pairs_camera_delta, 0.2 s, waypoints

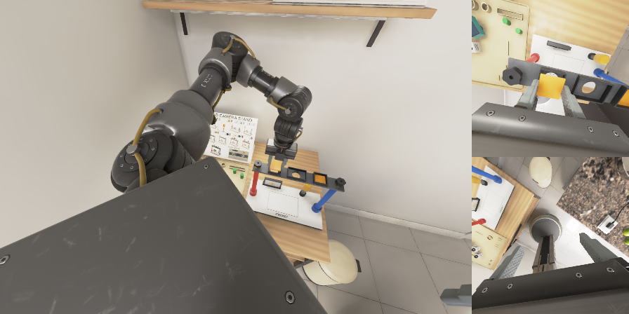R 340 237 188, 0 66 75, 53 64 -56, 110. L 171 32 671, 0 66 75, 96 21 -18, 45. Base. Head 58 49. Camera 834, 0 -66 -75

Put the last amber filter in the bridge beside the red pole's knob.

R: position x=+0 y=-1 z=+1 | L: position x=+0 y=+1 z=+2 grip=-10 | base forward=+0 left=+0 turn_left=+0.0 | head pan=-0.1 tilt=+0.0
